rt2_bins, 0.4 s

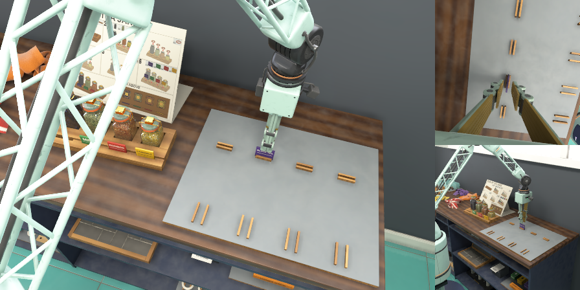R 681 -347 916, -1 0 -100, -100 -1 1, 26. Base. Camera 50 -351 1656, 60 15 -78, 29 -96 4

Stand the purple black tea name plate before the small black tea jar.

0 128 128 122 128 128 128 217 128 128 128
